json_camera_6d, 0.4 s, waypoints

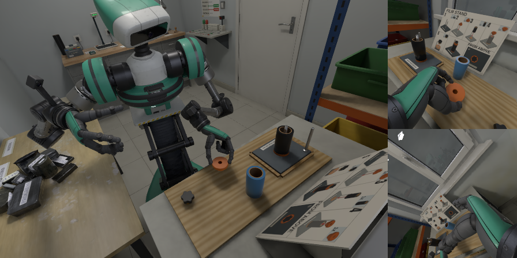R -194 -13 471, 98 -13 16, 20 75 -63, 96, tips 15 -12 123, 21 106 124, 4 106 125, -13 107 122, -28 104 102. L 96 113 663, 4 99 -13, -99 5 14, 34, tips 15 -12 124, 15 -78 125, 6 -44 64, -10 -41 57, -22 -41 52. Camera 591, -13 -79 -60
{"right": {"position": [-0.194, -0.013, 0.471], "rotation": [0.036, -0.648, -0.761, 0.200, 0.750, -0.630], "gripper": 0.096, "thumb": [0.015, -0.012, 0.123], "index": [0.021, 0.106, 0.124], "middle": [0.004, 0.106, 0.125], "ring": [-0.013, 0.107, 0.122], "little": [-0.028, 0.104, 0.102]}, "left": {"position": [0.096, 0.113, 0.663], "rotation": [-0.141, -0.121, -0.983, -0.989, 0.054, 0.135], "gripper": 0.034, "thumb": [0.015, -0.012, 0.124], "index": [0.015, -0.078, 0.125], "middle": [0.006, -0.044, 0.064], "ring": [-0.010, -0.041, 0.057], "little": [-0.022, -0.041, 0.052]}}

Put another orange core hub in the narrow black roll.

{"right": {"position": [-0.194, -0.013, 0.471], "rotation": [0.036, -0.648, -0.761, 0.200, 0.750, -0.630], "gripper": 0.096, "thumb": [0.015, -0.012, 0.123], "index": [0.021, 0.106, 0.124], "middle": [0.004, 0.106, 0.125], "ring": [-0.013, 0.107, 0.122], "little": [-0.028, 0.104, 0.102]}, "left": {"position": [0.166, 0.046, 0.645], "rotation": [-0.051, -0.131, -0.990, -0.991, 0.128, 0.034], "gripper": 0.019, "thumb": [0.015, -0.025, 0.123], "index": [0.016, -0.066, 0.124], "middle": [0.006, -0.045, 0.063], "ring": [-0.011, -0.042, 0.057], "little": [-0.022, -0.042, 0.051]}}
